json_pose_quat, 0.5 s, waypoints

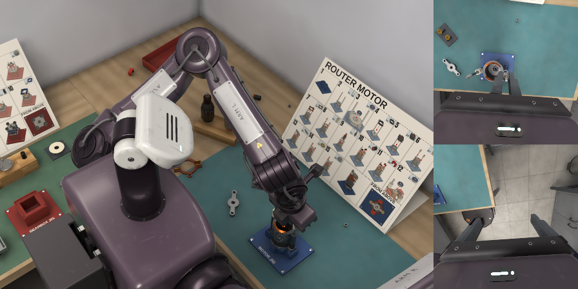R 368 -492 338, 0 0 -100, 0 -100 0, 110. L 407 -63 154, 26 2 -97, 4 -100 -1, 12. Base. Camera -169 -537 1269, 38 53 -75, 81 -59 0
{"right": {"position": [0.368, -0.492, 0.338], "rotation": [0.001, -1.000, 0.000, 0.001], "gripper": 0.110}, "left": {"position": [0.407, -0.063, 0.154], "rotation": [0.006, -0.991, -0.022, -0.130], "gripper": 0.012}, "base": [0.000, 0.000, 0.000]}

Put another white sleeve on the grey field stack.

{"right": {"rotation": [0.001, -1.000, 0.000, 0.000]}, "left": {"position": [0.406, -0.062, 0.123], "rotation": [0.006, -0.991, -0.021, -0.129], "gripper": 0.023}}
